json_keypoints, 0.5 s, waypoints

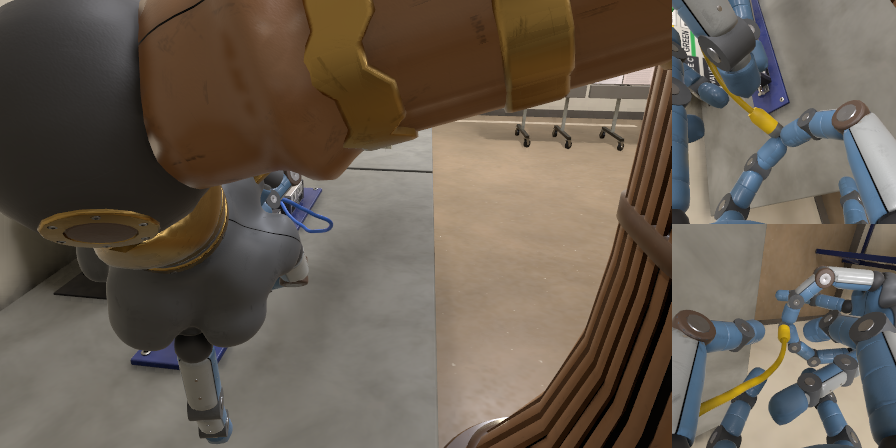R 531 443 259, -6 65 -76, 55 66 51, 60, tips 0 -40 178, 40 0 179, 0 40 179, -40 0 179. L 519 490 201, 20 -74 -64, -97 -26 -1, 0, tips 0 9 163, 126 0 173, 0 -10 162, -113 0 178. Base. Camera 359 855 414, 15 -91 -38, -99 -16 0
{"right": {"points": [538.5, 365.9, 350.7, 508.7, 417.0, 238.9, 553.0, 469.7, 279.9], "thumb": [0.0, -39.6, 178.5], "index": [39.9, -0.1, 178.5], "middle": [-0.1, 40.2, 179.1], "ring": [-39.9, -0.2, 179.1]}, "left": {"points": [495.5, 578.5, 277.5, 509.8, 487.0, 200.5, 529.1, 492.2, 200.6], "thumb": [0.0, 9.3, 162.5], "index": [125.9, 0.0, 173.1], "middle": [0.2, -10.1, 162.5], "ring": [-113.1, 0.0, 177.9]}, "base": [0.0, 0.0, 0.000]}

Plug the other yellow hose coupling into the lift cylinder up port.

{"right": {"points": [535.0, 376.5, 337.9, 509.8, 432.1, 229.4, 546.5, 476.0, 263.8], "thumb": [0.0, -32.3, 179.0], "index": [33.1, -0.1, 179.1], "middle": [0.0, 31.9, 179.2], "ring": [-32.1, -0.2, 179.2]}, "left": {"points": [495.5, 578.8, 277.3, 509.8, 487.4, 200.3, 529.2, 492.5, 200.4], "thumb": [0.0, 0.3, 155.3], "index": [127.7, 0.0, 171.9], "middle": [0.2, 3.9, 150.4], "ring": [-114.3, 0.0, 177.3]}, "base": [0.1, -0.1, 0.000]}
